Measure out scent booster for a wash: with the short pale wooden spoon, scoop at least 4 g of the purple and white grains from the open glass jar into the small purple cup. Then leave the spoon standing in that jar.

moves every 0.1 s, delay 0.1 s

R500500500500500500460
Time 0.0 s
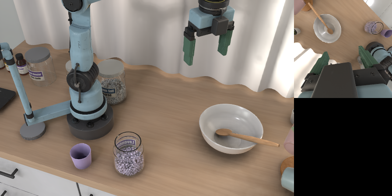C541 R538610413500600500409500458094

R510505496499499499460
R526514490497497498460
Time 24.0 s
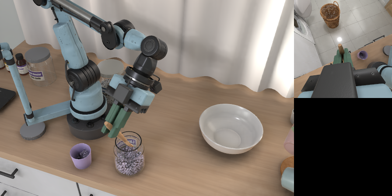C541 R477634369452574454421485559010

R504526511494500503500
R503523509496500502500
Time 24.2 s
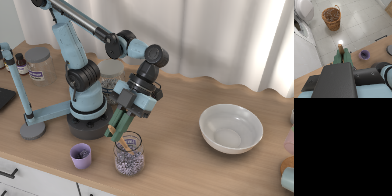C541 R478641371450570449421487560010

R503519507
R502516505
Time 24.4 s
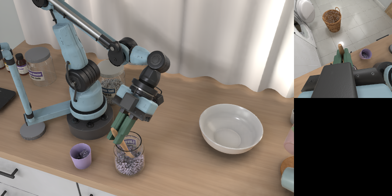C541 R479645373449568448421487560010

R501514503501500499500
R501511502502500499500
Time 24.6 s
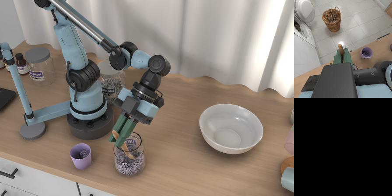C541 R479649374449568448421487560010

R501506501
R500502501
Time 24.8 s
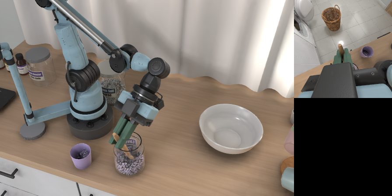C541 R480651374450570449421487560010

hold
hold
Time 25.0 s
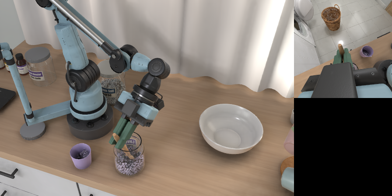C541 R479651374450570449421487560010

hold
R500500500500500500530
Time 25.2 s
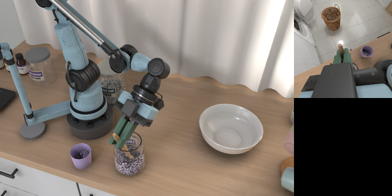C541 R479651374450570449421487560010

hold
hold
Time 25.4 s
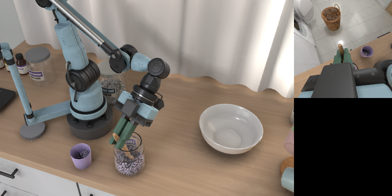C541 R479651374450570449421487560010

hold
hold
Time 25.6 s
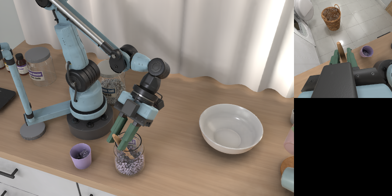C541 R479651374450570449421487560032

hold
hold
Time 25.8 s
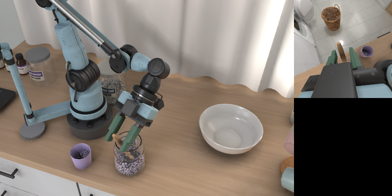C541 R479651374450570449421487560040

hold
hold
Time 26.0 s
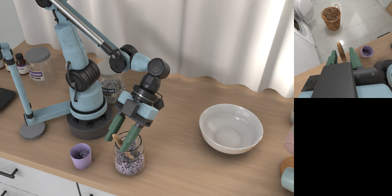C541 R479651374450570449421487560040

hold
R503484500500500500540
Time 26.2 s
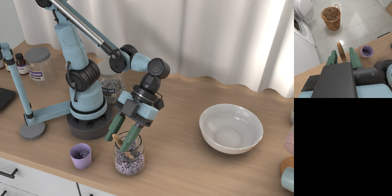C541 R479651374450570449421487560040

R505467500500500500540
R506456501500500500540
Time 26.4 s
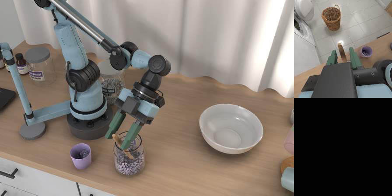C541 R480646374450570449421487560040

R506452501499500500540
R507450501499500500540
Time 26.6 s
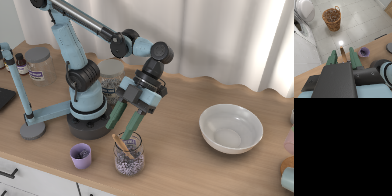C541 R481637375450570449421487560043

R506450501500500501540
R506452502500500501529
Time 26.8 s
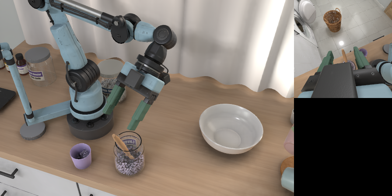C541 R483626375450570449421488560072

R505457502
R503473501
